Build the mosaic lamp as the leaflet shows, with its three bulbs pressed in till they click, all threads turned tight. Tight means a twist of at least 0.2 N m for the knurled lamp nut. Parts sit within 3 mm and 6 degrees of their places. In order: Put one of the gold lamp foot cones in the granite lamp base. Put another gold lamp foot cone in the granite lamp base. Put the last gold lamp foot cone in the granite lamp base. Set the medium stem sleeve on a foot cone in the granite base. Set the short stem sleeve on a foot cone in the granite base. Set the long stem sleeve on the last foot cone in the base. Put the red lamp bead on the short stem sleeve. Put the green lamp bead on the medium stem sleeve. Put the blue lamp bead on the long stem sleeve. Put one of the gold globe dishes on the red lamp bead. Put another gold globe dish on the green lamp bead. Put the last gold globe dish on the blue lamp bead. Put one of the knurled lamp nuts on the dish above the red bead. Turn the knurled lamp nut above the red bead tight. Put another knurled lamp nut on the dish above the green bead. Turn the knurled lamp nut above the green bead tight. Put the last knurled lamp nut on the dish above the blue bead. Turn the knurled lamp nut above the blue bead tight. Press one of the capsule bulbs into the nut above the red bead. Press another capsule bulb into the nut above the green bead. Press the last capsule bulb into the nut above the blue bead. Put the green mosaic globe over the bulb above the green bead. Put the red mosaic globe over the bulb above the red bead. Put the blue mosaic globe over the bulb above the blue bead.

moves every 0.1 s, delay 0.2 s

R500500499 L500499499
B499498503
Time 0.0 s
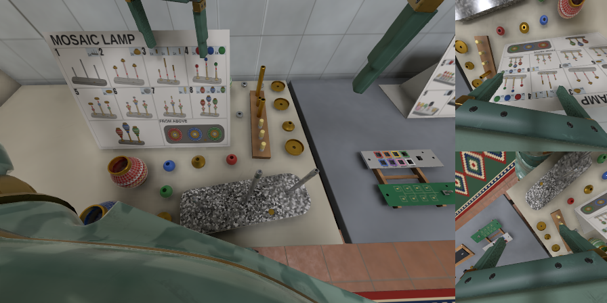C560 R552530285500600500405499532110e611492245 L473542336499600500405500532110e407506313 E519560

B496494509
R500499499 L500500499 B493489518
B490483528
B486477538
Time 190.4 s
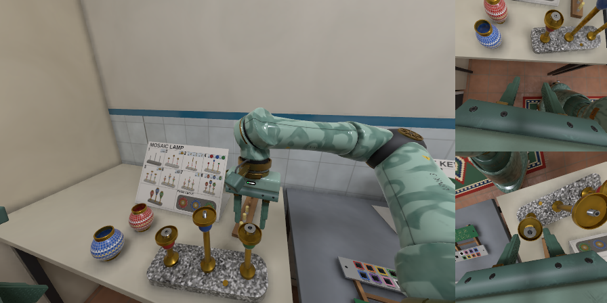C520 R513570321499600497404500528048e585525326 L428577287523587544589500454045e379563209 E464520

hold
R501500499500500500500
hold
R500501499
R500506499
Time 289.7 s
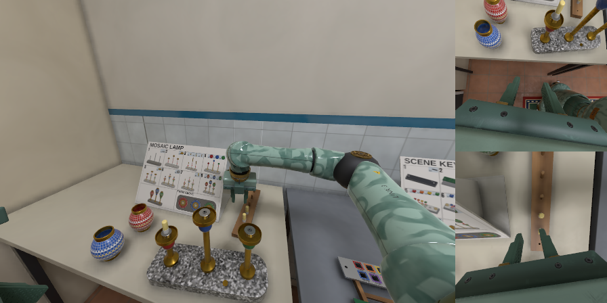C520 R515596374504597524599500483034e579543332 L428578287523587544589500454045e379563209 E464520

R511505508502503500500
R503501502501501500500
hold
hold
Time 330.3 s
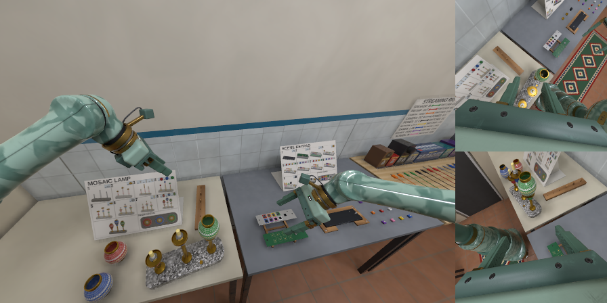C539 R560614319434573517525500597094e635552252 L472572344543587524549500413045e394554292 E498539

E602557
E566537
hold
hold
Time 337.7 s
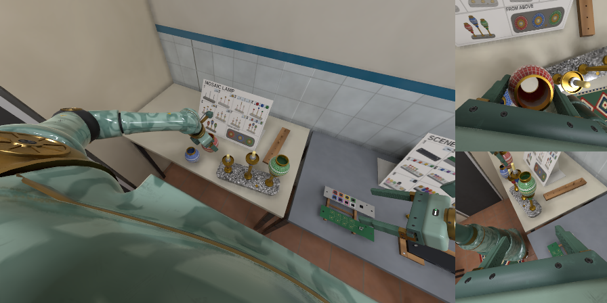C556 R597609280451573548570500571094e628546184 L481645358530593521555501417082e402570318 E528556

L512473465500516500500
L510478472500513500500
L508484479499509500500
L505491489499505500500
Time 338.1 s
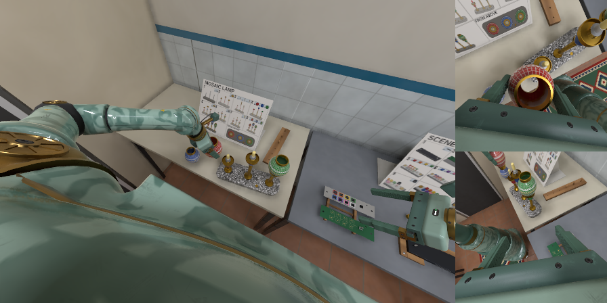C556 R597609280451573548570500571094e628546184 L486634343534593513535501406082e399565318 E528556

hold
hold
hold
L512501503
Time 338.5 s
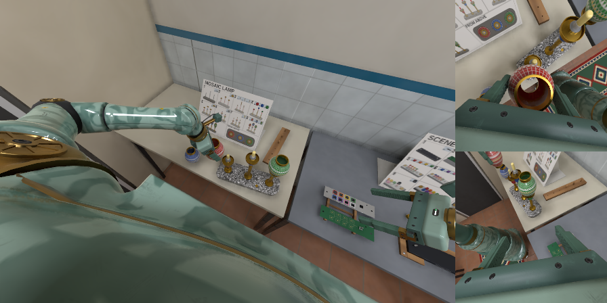C556 R597609280451573548570500571094e628546184 L487632340534593511531500405082e399565318 E528556

L525504506
L533507509
L533511509
L521520506
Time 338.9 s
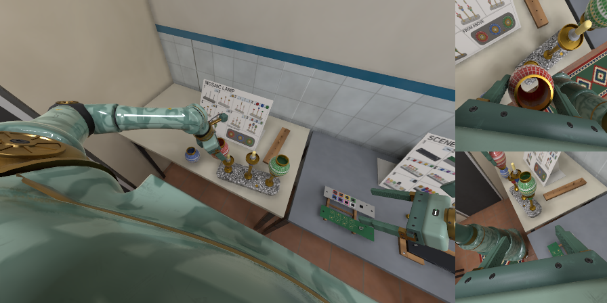C556 R597609280451573548570500571094e628546184 L496634343534593511530500405082e407570321 E528556

L508528502
L501528500
L499522499
L499515499
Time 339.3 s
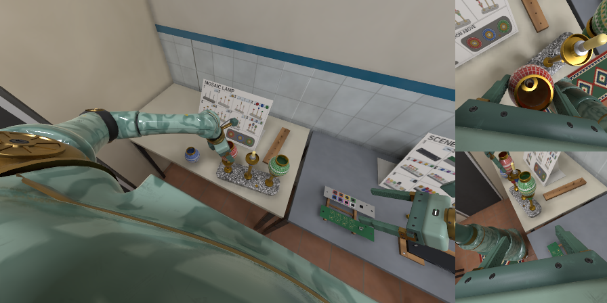C556 R597609280451573548570500571094e628546184 L502644344534593511530500405082e414577321 E528556

L500511499
L499506500
hold
hold
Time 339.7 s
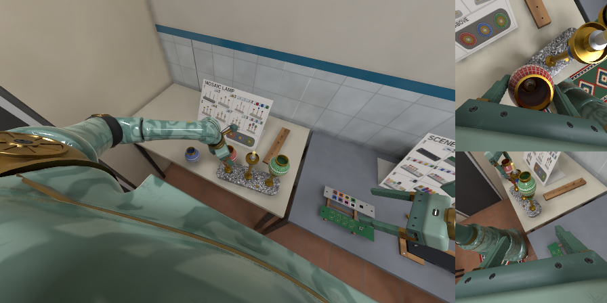C556 R597609280451573548570500571094e628546184 L502649345534593511531500405082e415579320 E528556

hold
L500502500500500501512
hold
hold
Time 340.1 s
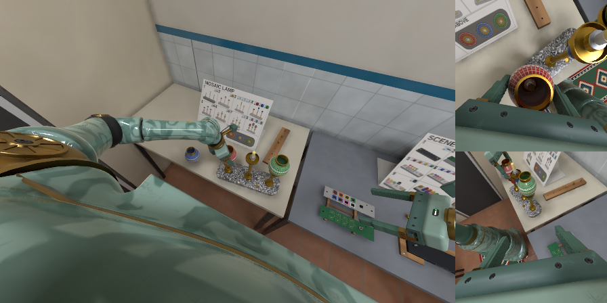C556 R597609280451573548570500571094e628546184 L502649345534593511530500405094e415579320 E528556

hold
hold
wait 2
L499488500
L499476500
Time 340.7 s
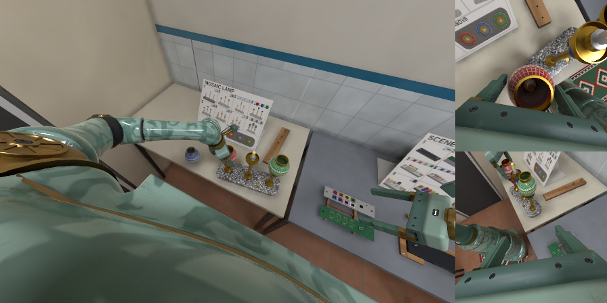C556 R597609280451573548570500571094e628546184 L502649344534593511531500405094e415579320 E528556

L500470500
L499470500500499499514
L493471500501493498500
L483475500502485496500
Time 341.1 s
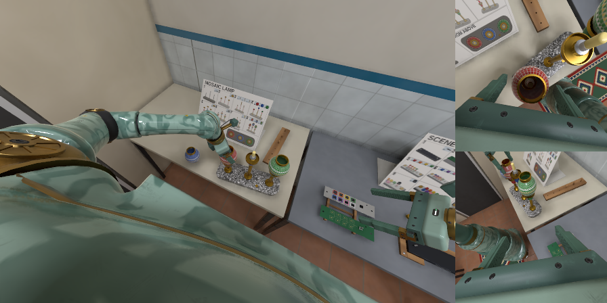C556 R597609280451573548570500571094e628546184 L501638345534593511531500405102e413574322 E528556

L468482503503479494500
L455489506503474493500
L450499511503471494500
L450509517503470496500
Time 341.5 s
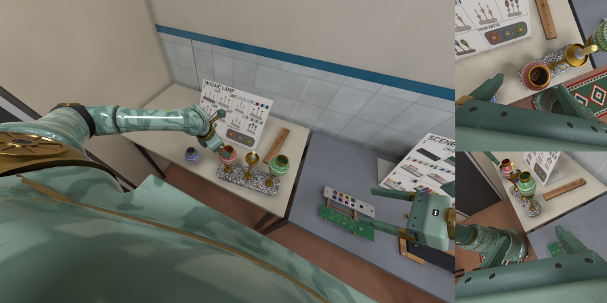C556 R597609280451573548570500571094e628546184 L489630346536590525558500418108e399567317 E528556

L454519521501471499500
L458525523499471501500
L461531523497471502500
L465535522496472502500
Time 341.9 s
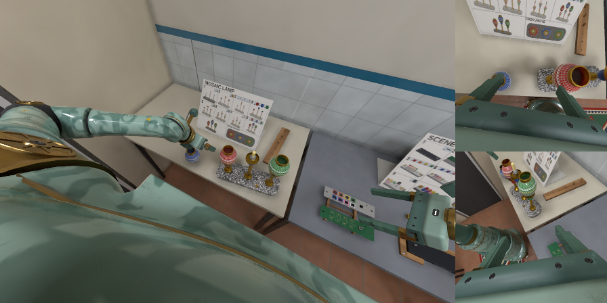C556 R597609280451573548570500571094e628546184 L469637354524588540587499451108e392563312 E528556

L468537520495474502500
L472536516494477502500
L479529512494482502500
L485521508496487501500
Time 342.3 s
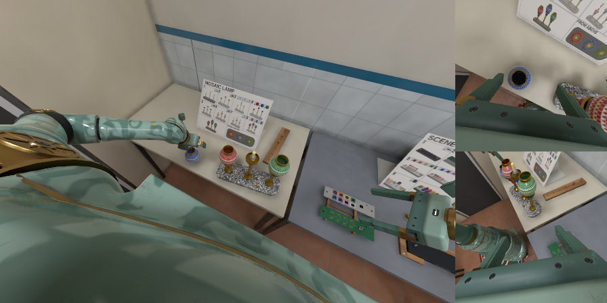C556 R597609280451573548570500571094e628546184 L455652363506592539599499487108e395569311 E528556

L492511504498493500500
L497504500
hold
hold
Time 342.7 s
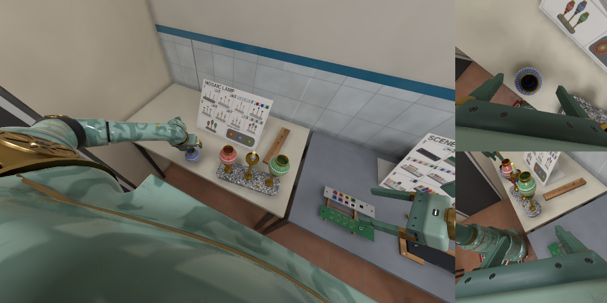C556 R597609280451573548570500571094e628546184 L451658365501593536600499499108e397572312 E528556

L500510500500500501500
L500521500
L501526500
L500526500
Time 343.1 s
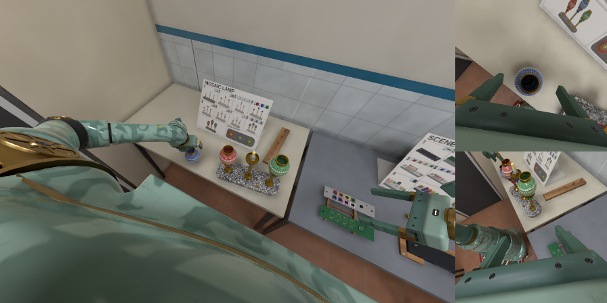C556 R597609280451573548570500571094e628546184 L452663365500593536600500499108e399575311 E528556

L500527499
L500526499
L500524499
L500520500
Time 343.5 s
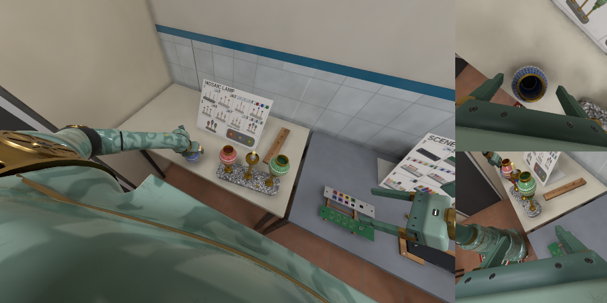C556 R597609280451573548570500571094e628546184 L452674365500593536600500499108e404581311 E528556

L500512500
hold
hold
hold
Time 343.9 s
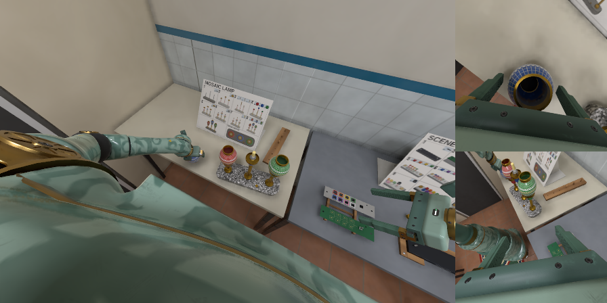C556 R597609280451573548570500571094e628546184 L452680366500593536600500499108e407584310 E528556

L499500500500500500460
L499500500500500500460
L500499500500500500460
L500499500500500500490
L500497500500500500490
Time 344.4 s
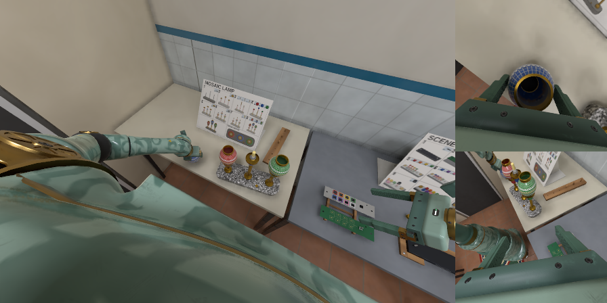C556 R597609280451573548570500571094e628546184 L452680366500593536600500499083e407584310 E528556

L501489499500501500490
L502478498500503500500
L506467495500507500500
L511459490500512500500
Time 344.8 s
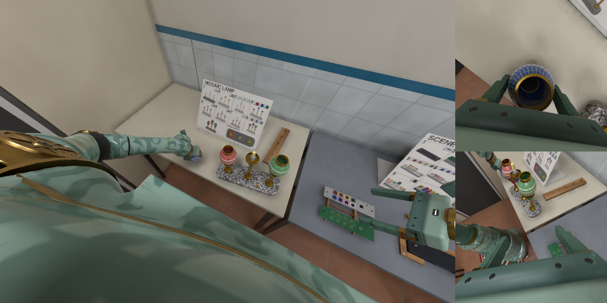C556 R597609280451573548570500571094e628546184 L452677365500593536600500498083e404582310 E528556

L516454484500516500500
L520453480500518500500
L523454478500519499500
L524455477499520499500
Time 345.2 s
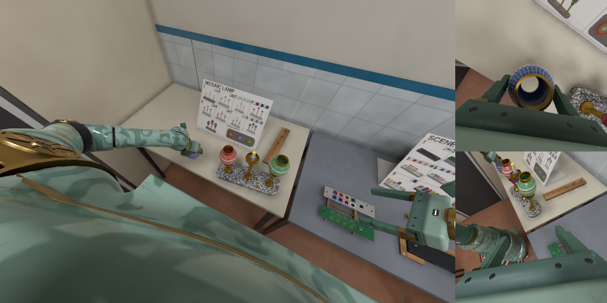C556 R597609280451573548570500571094e628546184 L457659360507593536598501479083e396571311 E528556

L526456476499521500500
L529458476500522500500
L531459477500523500500
L534459477500524500500
